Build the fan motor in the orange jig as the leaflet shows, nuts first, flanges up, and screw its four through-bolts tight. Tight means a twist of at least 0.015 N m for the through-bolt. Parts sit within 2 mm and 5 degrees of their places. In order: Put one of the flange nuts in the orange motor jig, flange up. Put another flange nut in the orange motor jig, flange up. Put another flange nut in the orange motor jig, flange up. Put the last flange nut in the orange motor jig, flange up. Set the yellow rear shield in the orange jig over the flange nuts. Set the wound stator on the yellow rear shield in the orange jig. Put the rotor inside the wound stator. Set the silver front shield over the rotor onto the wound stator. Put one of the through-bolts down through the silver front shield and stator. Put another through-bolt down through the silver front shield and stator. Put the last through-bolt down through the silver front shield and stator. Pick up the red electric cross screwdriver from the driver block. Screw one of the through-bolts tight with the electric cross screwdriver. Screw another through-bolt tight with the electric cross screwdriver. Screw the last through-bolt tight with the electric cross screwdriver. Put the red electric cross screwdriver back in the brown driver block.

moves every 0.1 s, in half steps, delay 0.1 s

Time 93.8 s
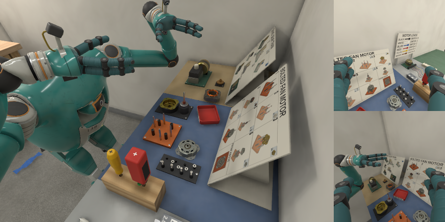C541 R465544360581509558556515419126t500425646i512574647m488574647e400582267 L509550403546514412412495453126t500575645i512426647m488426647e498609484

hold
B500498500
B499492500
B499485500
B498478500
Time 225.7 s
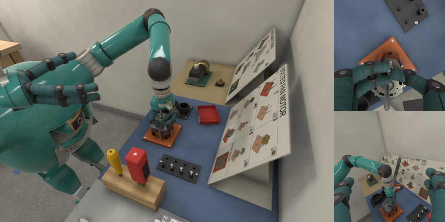C541 R451544334581509558556515419126t500425646i512574647m488574647e387582242 L491624372500600500410500456000t500509629i512492630m488495629e484550445

hold
hold
hold
L500490500
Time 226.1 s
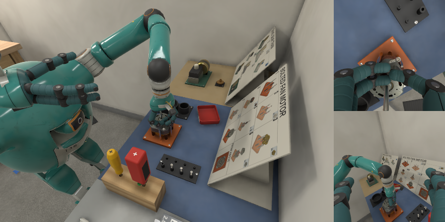C541 R451544334581509558556515419126t500425646i512574647m488574647e387582242 L491624373500600500410500456000t500507628i512495629m488495629e484551445

L500478500t500499500i500501500m500501500e494486499
L500482500i500501500
Lt500499500
Lt500499500i500501500m500501500
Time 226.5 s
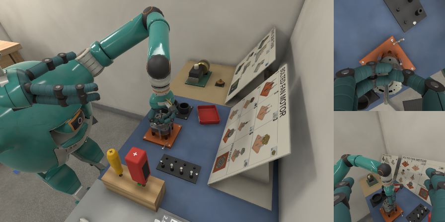C541 R451544334581509558556515419126t500425646i512574647m488574647e387582242 L491621373500600500410500456000t500507628i512495629m488496630e484549446

hold
Lt500498500i500501500
Lm500501500
L498504503t500498499m500502499
L497508505t500500499i500501500m500501500
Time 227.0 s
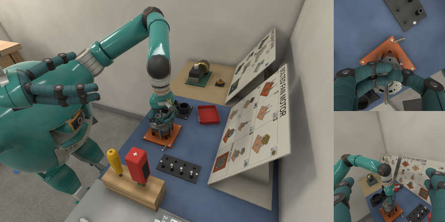C541 R451544334581509558556515419126t500425646i512574647m488574647e387582242 L491622373500600500410500456000t500506629i512496630m488496630e483549446

L498510503
L499510502
L500510500t500499500
L501508498t500498499i500502499m500502499
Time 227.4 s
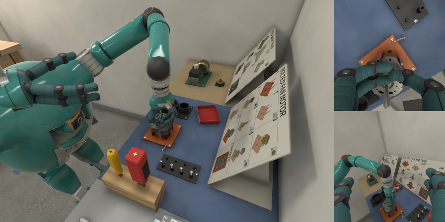C541 R451544334581509558556515419126t500425646i512574647m488574647e387582242 L491624373500600500410500456000t500507628i512496630m488496630e484550446

hold
L501502498t500499500i500501500m500501500
hold
hold
L500484500
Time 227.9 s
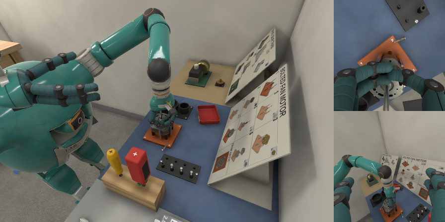C541 R451544334581509558556515419126t500425646i512574647m488574647e387582242 L491625373500600500410500456000t500506629i512496630m488496630e484550446

L500468500
L500466500
L500476500
L500488500
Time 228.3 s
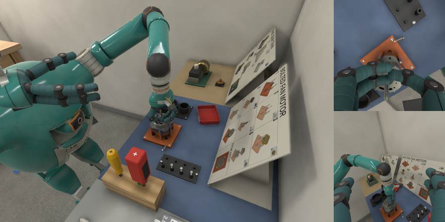C541 R451544334581509558556515419126t500425646i512574647m488574647e387582242 L491619373500600500410500456000t500506629i512496630m488496630e483548446

hold
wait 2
Lt500506506i500493506m500495503
Lt500527518i500471518m500471518
Lt500549520i500446519m500453520
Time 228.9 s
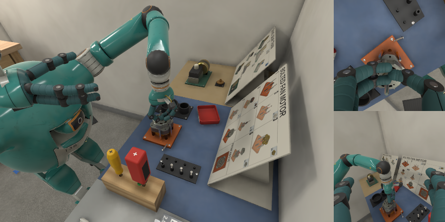C541 R451544334581509558556515419126t500425646i512574647m488574647e387582242 L491618373500600500410500456000t500507630i512495631m488496631e483548446

Lt500559510i500446511m500444513
Lt500541501i500456500m500457501
Lt500521497i500476496m500473496
Lt500510497m500486496
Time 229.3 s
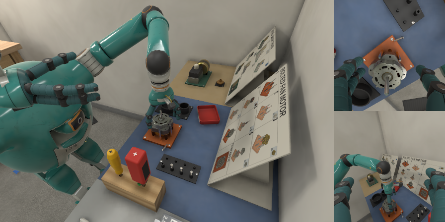C541 R451544334581509558556515419126t500425646i512574647m488574647e387582242 L491618373500600500410500456109t500565649i512438650m488440651e483548446

hold
L500500500500504500500t500499499i500502499m500502499
L498500503500518500500t500491500i500508500m500508500
L497500508500536500500t500492502i500506502m500506502
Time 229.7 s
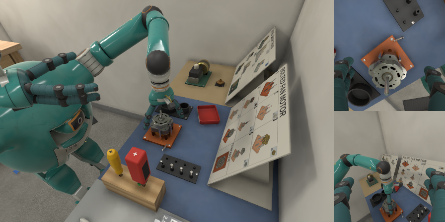C541 R451544334581509558556515419126t500425646i512574647m488574647e387582242 L491618373500600500409500458126t500572646i512429647m488429647e483548447

L497500512500554500500t500499499i500501499m500501499e498502511
L496500514500568500500t500499499i500503499m500503499e497502512
L494498513500572500500i500502499m500502499e498504515
L494500513500574500500t500497499i500503499m500503499
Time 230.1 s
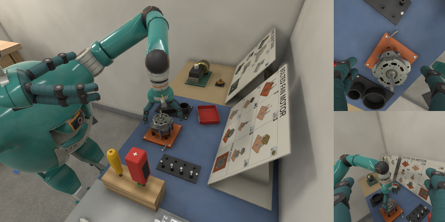C541 R451544334581509558556515419126t500425646i512574647m488574647e387582242 L490618376500600500400500500115t500567646i512435647m488435647e483549450

L494500513500574500500t500492501i500506501m500507501
L496502514500574500500t500479502i500517502m500517502
L496502514499574502500t500498501i500503501m500503501
L495506511499572502500t500506499i500496499m500495499e499508513
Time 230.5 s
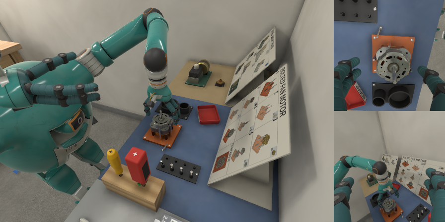C541 R451544334581509558556515419126t500425646i512574647m488574647e387582242 L489618378500600500415501552091t500553647i512445648m488445648e483552453

L496510510500574500500e499506509
L499512506500572500500e502510504
L500516504500556500500t500502499e503510502
L499518502500538500500
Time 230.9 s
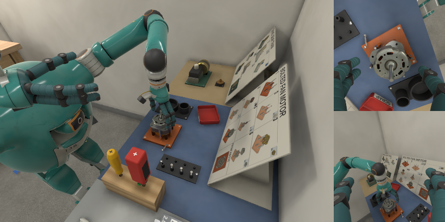C541 R451544334581509558556515419126t500425646i512574647m488574647e387582242 L488620380500600500452500588108t500563646i512438647m488438647e483554455

L499514502500520500500i500499500
hold
hold
hold
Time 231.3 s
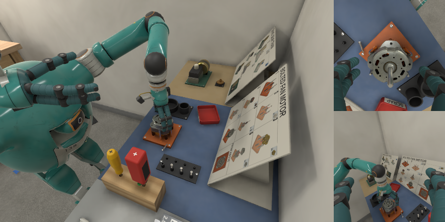C541 R451544334581509558556515419126t500425646i512574647m488574647e387582242 L488622381500600500464500593110t500564645i512437647m488437647e483555455

L500514500t500497500i500503500m500503500
L501528503502500501500t500494501i500504501m500504501
L501532503t500498500i500502500m500502500
L500526500t500494501i500505501m500505501
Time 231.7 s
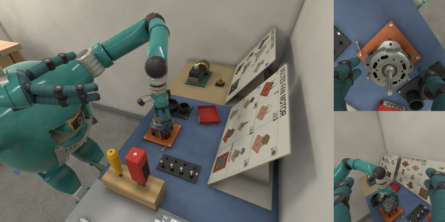C541 R451544334581509558556515419126t500425646i512574647m488574647e387582242 L488627381500600500464500593103t500560646i512440647m488440647e484557454

Lt500501499i500500499m500500499
L500504500t500496500i500504500m500504500
Lt500503499i500498499m500498499
Lm500498500
Lt500498500i500503500m500504500
Lt500495500i500505500m500505500
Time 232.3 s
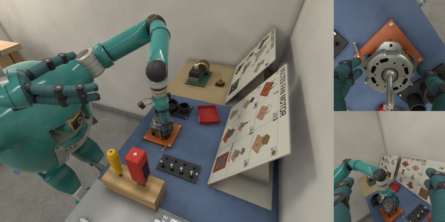C541 R451544334581509558556515419126t500425646i512574647m488574647e387582242 L488629381500600500464500593101t500560645i512441647m488442647e485558454

Lt500494500
Li500505500m500505500
Lt500502500i500501500m500501500
Lt500496501i500505501m500505501
Lt500488501i500509501m500509501
Lt500484501i500513501m500513501
Lm500512500
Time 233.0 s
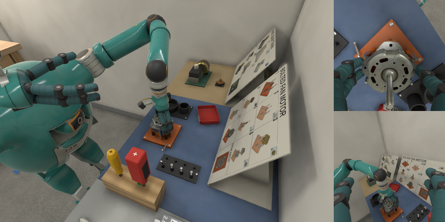C541 R451544334581509558556515419126t500425646i512574647m488574647e387582242 L488629381500600500464500593090t500555646i512447647m488448647e485558454

Lt500484500i500515500m500514500
hold
Li500514500
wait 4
L499500502
hold
hold
Lt500485500m500513500
Lt500491501i500509501m500508501
Lt500501503i500500502m500500502
Lt500513501i500486501m500486501
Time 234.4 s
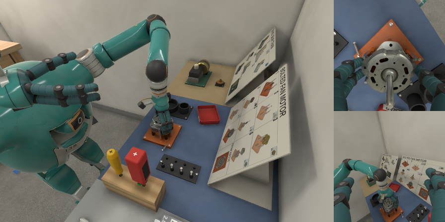C541 R451544334581509558556515419126t500425646i512574647m488574647e387582242 L488629381500600500464500593092t500555647i512446647m488447647e485557454

Lt500519499i500481499m500483500
Lt500514498
Lt500509498m500491498
Lt500504499i500496500m500493499
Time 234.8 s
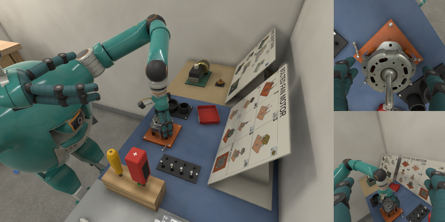C541 R451544334581509558556515419126t500425646i512574647m488574647e387582242 L488629381500600500464500593125t500572646i512428647m488431647e485558454

Li500498500m500495499
hold
L500498500t500495500i500504500m500505500
L500486500t500487500i500512500m500512500
L500472500m500512500
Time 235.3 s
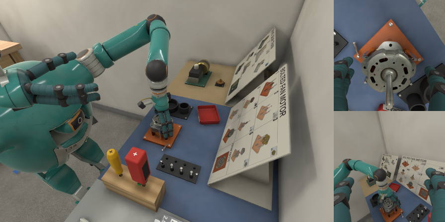C541 R451544334581509558556515419126t500425646i512574647m488574647e387582242 L488629381500600500464500593126t500574646i512427647m488427647e485558454

L500462500t500490500i500511500m500511500
L500458500t500493500i500511500m500511500
L500458500t500495500i500511500m500511500e492482502
L500458500t500495500i500511500m500511500e490478501
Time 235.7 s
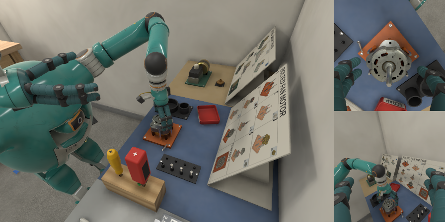C541 R451544334581509558556515419126t500425646i512574647m488574647e387582242 L488620381500600500464500593097t500558646i512444647m488444647e483554455

L500458500t500494499i500511499m500511498
L502456497500498500500t500493500i500511495m500511494
L505454492500496500500t500492500i500512490m500512489
L509454482500494500500t500491499i500513485m500513486
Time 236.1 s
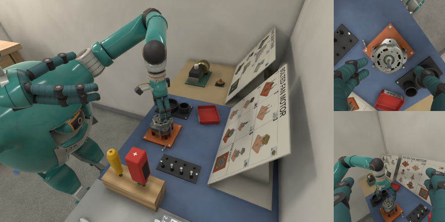C541 R451544334581509558556515419126t500425646i512574647m488574647e387582242 L488612381500600500464500593079t500552646i512456646m488457645e482551455

L517470466500494500500t500491495i500511488m500511489
L522486453500494500500t500491491i500510493m500510494
L527496449500494500500t500491488i500510498m500509498
L527500449501492498500t500489488i500512499m500512499e509494447
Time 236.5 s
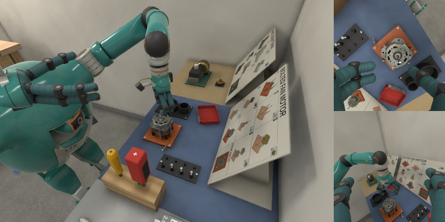C541 R451544334581509558556515419126t500425646i512574647m488574647e387582242 L492605373499600500459500591050t500540639i512472631m488473631e484549445

L526502450501492498500t500490492i500510500m500505500e508494446
L526500448498492499500t500492496i500505500m500505500e508498446
L527500449498492499500t500494499i500503500m500504500
L527500449500492500500t500495500
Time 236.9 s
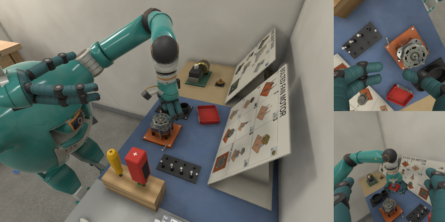C541 R451544334581509558556515419126t500425646i512574647m488574647e387582242 L497605363500600500454500589031t500529629i512482631m488480631e485548437

L526500448500494500500t500493500
L524502449498494499500t500494500i500501500
L526502450499492497500t500494500
L527502449501492498500t500498500
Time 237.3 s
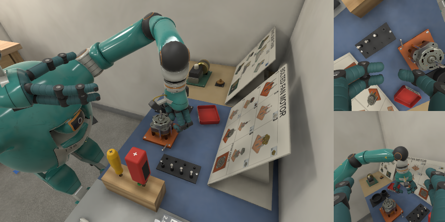C541 R451544334581509558556515419126t500425646i512574647m488574647e387582242 L504605351500600500449500586020t500521629i512484630m488484630e486550421

L526508450500492500500t500498499i500503499m500502499
L525518452498492499500t500498500i500500501m500500501
L523526455498494499500t500498499i500502499m500502499
L520534461498494499500t500499500i500499500m500499500
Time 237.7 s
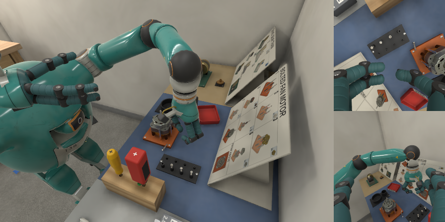C541 R451544334581509558556515419126t500425646i512574647m488574647e387582242 L509608340500600500444500583016t500518629i512485631m488485630e486554409

L518542467499492497500i500499500m500499500e497518460
L514548473501492498500
L511552479500492500500
L509556482498492499500
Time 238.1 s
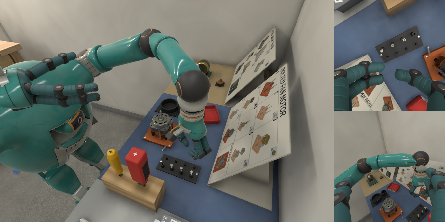C541 R451544334581509558556515419126t500425646i512574647m488574647e387582242 L513617333500600501439499580016t500517629i512484630m488484630e485559402

L507554485498494499500
L507550488498494499500
L505544489500494500500
L504536490500496500500
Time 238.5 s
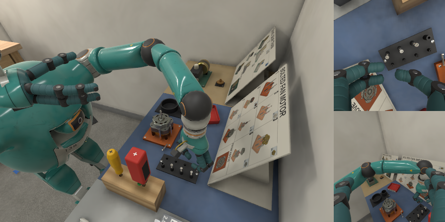C541 R451544334581509558556515419126t500425646i512574647m488574647e387582242 L515628330500600500435500576016t500517629i512484630m488484630e486566399

L503528495
L501520498
L500510500
hold
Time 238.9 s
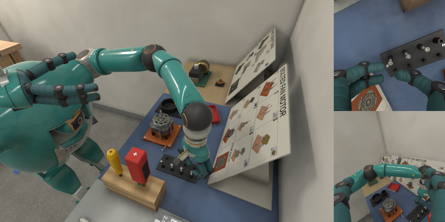C541 R451544334581509558556515419126t500425646i512574647m488574647e387582242 L515634329500600500435500576016t500517629i512484630m488484630e486568398

L500500500500498500500
hold
hold
L499510502500502500500
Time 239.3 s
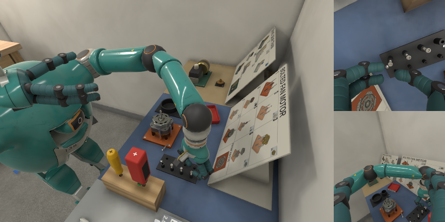C541 R451544334581509558556515419126t500425646i512574647m488574647e387582242 L515634329500600500434500575016t500517629i512484630m488484630e486568398

L499520502
L501522503
L500516500
L500510500
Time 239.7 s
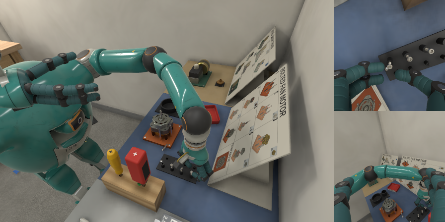C541 R451544334581509558556515419126t500425646i512574647m488574647e387582242 L515638329500600500435500576016t500517629i512484630m488484630e487570398

hold
hold
hold
Lt500495500i500505500m500505500
L499500502
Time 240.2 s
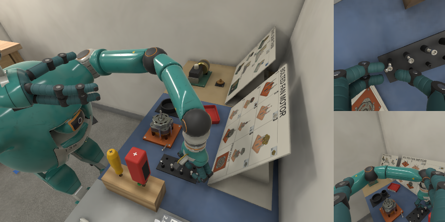C541 R451544334581509558556515419126t500425646i512574647m488574647e387582242 L515639329500600500435500576015t500517629i512485631m488485630e487570398

Li500505500m500505500
Lt500497500i500505500m500505500
Lt500497500i500505500m500505500
Lt500497500i500505500m500505500
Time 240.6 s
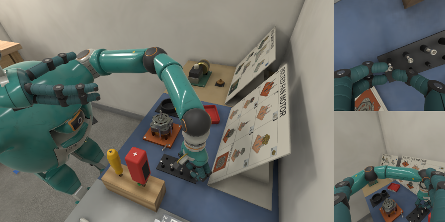C541 R451544334581509558556515419126t500425646i512574647m488574647e387582242 L515639330500600500435500576004t500512629i512491631m488491631e487570398

Lt500496500i500505500m500505500
L498500499t500500499i500501499m500500499
Lt500498498i500502498m500500499
hold
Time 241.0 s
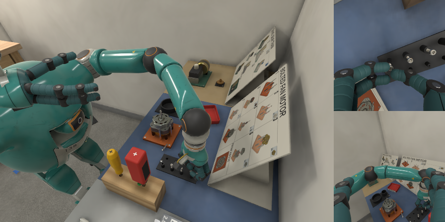C541 R451544334581509558556515419126t500425646i512574647m488574647e387582242 L515638330500600500435500576001t500511630i512492631m488494630e487570398

Lt500496498i500503498m500502499
Lt500497499i500503499
Lt500498499m500501500
Li500502500
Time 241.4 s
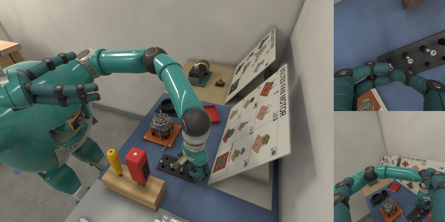C541 R451544334581509558556515419126t500425646i512574647m488574647e387582242 L515639330500600500435500576000t500510629i512493630m488495629e487570398

Lt500499499
hold
Li500503499
L500494500
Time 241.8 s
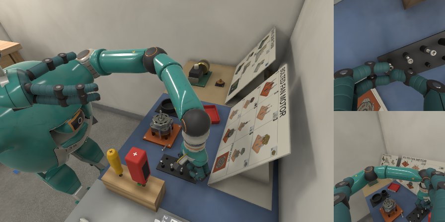C541 R451544334581509558556515419126t500425646i512574647m488574647e387582242 L515639329500600500435500576000t500510629i512492631m488495629e487570398

L500482500
L500480500
L500488500
hold
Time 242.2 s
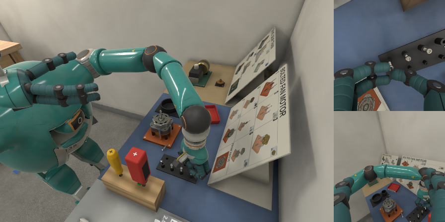C541 R451544334581509558556515419126t500425646i512574647m488574647e387582242 L515636330500600500435500576000t500511629i512493631m488495629e487569398

L500500500
hold
L499488502
L500464504
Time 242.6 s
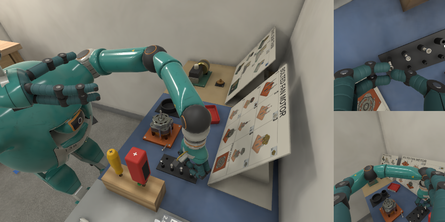C541 R451544334581509558556515419126t500425646i512574647m488574647e387582242 L515635330500600500435500576000t500511629i512493631m488495629e487568398

L496438510500498500500
L491418518500494500500e493448522
L488406528500492500500
L482406536500492500500
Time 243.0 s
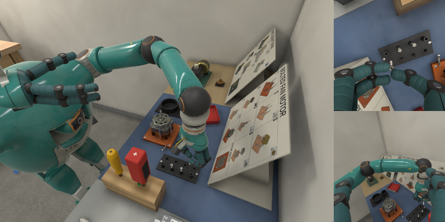C541 R451544334581509558556515419126t500425646i512574647m488574647e387582242 L513618333500600500432501573000t500511629i512493631m488495629e485559403

L476420551502490501500
L468438570502490501500
L463462583500492500500
L459482592500492500500e498470602
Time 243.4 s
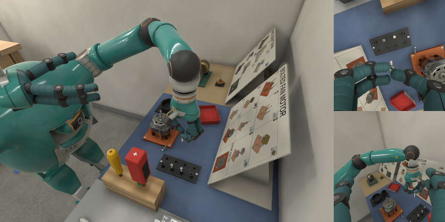C541 R451544334581509558556515419126t500425646i512574647m488574647e387582242 L508605345501600500428501569000t500511629i512493631m488495629e485551414

L457496596501490503500t500498499
L456500593501490503500t500497499
L455502595502490501500i500503498m500501500
L455500595502492501500i500504498
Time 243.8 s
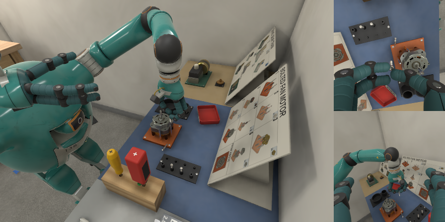C541 R451544334581509558557515419126t500425646i512574647m488574647e387582242 L497604368501600500422501563000t500510629i512493631m488495629e483547442

L456502593501492503500
L458506594501492503500e468504593
L463526583502492501500m500501500
L473556559502490501500
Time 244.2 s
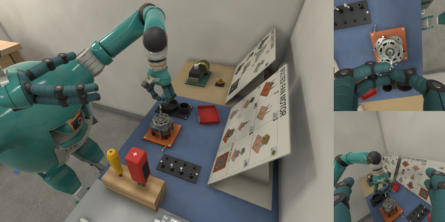C541 R451544334581509558557515419126t500425646i512574647m488574647e387582242 L488606387501600499419501558000t500510629i512493631m488496629e477548461

L483572534
L493566515t500498499i500503498m500499500
L498542503
L500518500
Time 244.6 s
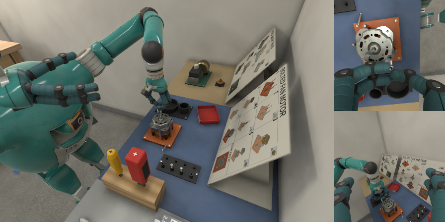C541 R451544334581509558556515419126t500425646i512574647m488574647e387582242 L486619392500600500417500556000t500510629i512493631m488496629e478553466

hold
hold
hold
L499508497
L499516497
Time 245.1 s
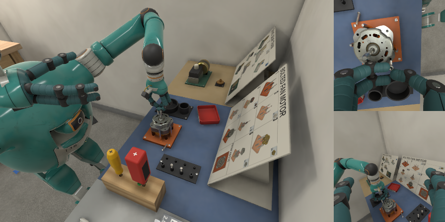C541 R451544334581509558556515419126t500425646i512574647m488574647e387582242 L486620392500600500417500556000t500510629i512493631m488495629e478553465

L500518500
L500514500
L501510503
L501508503
